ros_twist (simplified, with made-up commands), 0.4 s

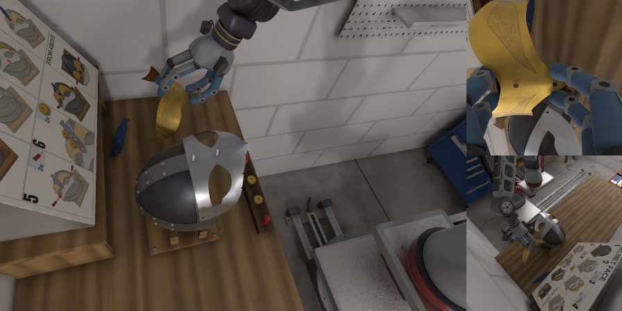R 734 -501 231, 48 1 -88, -88 -6 -48, 58, tips 19 -61 148, 18 13 146, -18 14 147, -18 -64 146. Base. Camera 821 -40 702, -26 -49 -83, -95 26 15

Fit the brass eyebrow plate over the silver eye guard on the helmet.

twist: {linear: {x: 0.003, y: 0.147, z: 0.194}, angular: {x: 0.02, y: 0.61, z: 0.01}}
gripper: {position: 0.043}
thumb: {thumb_x: 0.000, thumb_y: 0.000, thumb_z: 0.000}
index: {index_x: 0.000, index_y: 0.000, index_z: 0.000}
middle: {middle_x: 0.000, middle_y: 0.000, middle_z: 0.000}
ring: {ring_x: 0.000, ring_y: 0.000, ring_z: 0.000}
cmd_vel: {linear: {x: 0.000, y: 0.000}, angular: {z: 0.000}}
